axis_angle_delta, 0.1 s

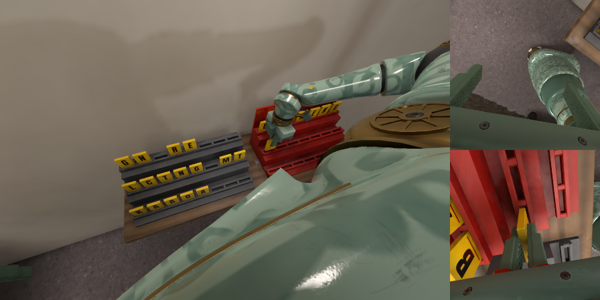R 287 -436 932, 0 0 -100, -94 33 0, 8. L 312 328 1070, 0 0 -100, 0 -100 0, 110. Base. Head -38 56. Camera 94 -44 1455, 44 -34 -83, -61 -79 0

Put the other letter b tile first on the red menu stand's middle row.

right position: 0.0 0.0 -0.2; rotation: -0.40 -0.92 0.05 0.2; gripper: 0.0
left position: 0.0 0.0 0.0
base: 0.0 0.0 0.0
